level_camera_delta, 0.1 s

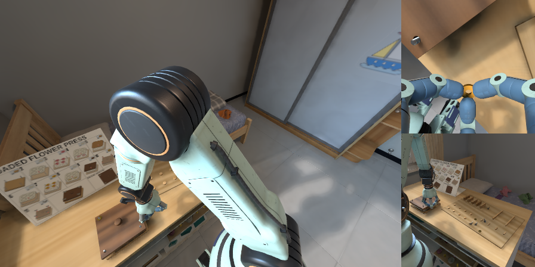R -203 670 203, 1 100 0, 49 -1 87, 12, tips 0 -14 132, 13 7 132, -11 6 133. Base. Camera 751, 0 70 72, 100 0 0

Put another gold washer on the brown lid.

R465496460499500501488t500505496i490496494m509495493 B500500500
